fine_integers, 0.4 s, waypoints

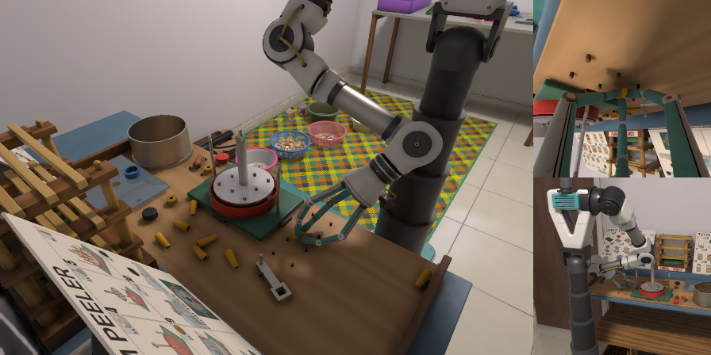R 442 -101 37, 51 -48 -71, 85 39 35, 9, tips 0 -13 198, 10 7 198, -6 4 198. Base. Camera 866 172 567, -60 -53 -60, -65 76 -2
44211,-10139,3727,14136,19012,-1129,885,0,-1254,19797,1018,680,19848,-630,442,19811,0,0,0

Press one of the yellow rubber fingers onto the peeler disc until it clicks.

48706,-14451,11877,15556,20944,-848,0,0,-621,19642,518,-20,19548,-330,142,19611,11,-13,0
